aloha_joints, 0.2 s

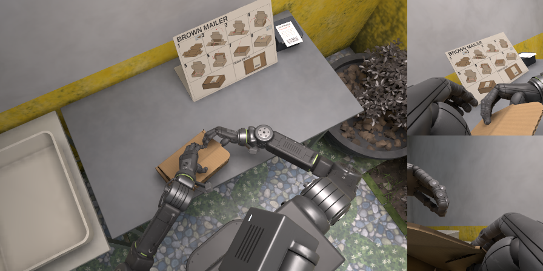R joints -8 40 -14 105 129 -32 -47, 441 -147 930, 13 89 -44, 86 12 50, 2, tips 6 31 104, 18 43 103, 4 48 104, -10 51 103, -23 52 91. L joints 31 22 -57 126 24 -64 53, 399 -94 997, -2 -52 -86, -86 45 -25, 58, tips 16 -6 104, 17 -77 106, 3 -76 105, -10 -77 102, -23 -77 91. Torso joints 780. Base. Camera 145 100 2050, 28 -22 -93, -62 -78 0
[0.544, 0.382, -0.993, 2.198, 0.416, -1.117, 0.927, 0.72, 0.016, -0.006, 0.104, 0.017, -0.077, 0.106, 0.003, -0.076, 0.105, -0.010, -0.077, 0.102, -0.023, -0.077, 0.091, -0.146, 0.695, -0.238, 1.830, 2.243, -0.554, -0.816, 0.03, 0.006, 0.031, 0.104, 0.018, 0.043, 0.103, 0.004, 0.048, 0.104, -0.010, 0.051, 0.103, -0.023, 0.052, 0.091, 0.780, 0.000, 0.000, 0.000]

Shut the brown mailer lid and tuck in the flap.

[0.507, 0.377, -1.026, 2.175, 0.344, -1.119, 0.927, 0.84, 0.011, 0.004, 0.103, 0.017, -0.077, 0.106, 0.003, -0.077, 0.105, -0.010, -0.076, 0.102, -0.023, -0.078, 0.090, -0.160, 0.676, -0.218, 1.828, 2.249, -0.566, -0.848, 0.00, 0.015, 0.069, 0.080, 0.017, 0.035, 0.098, 0.004, 0.037, 0.098, -0.010, 0.042, 0.099, -0.023, 0.050, 0.091, 0.780, 0.000, 0.000, 0.000]
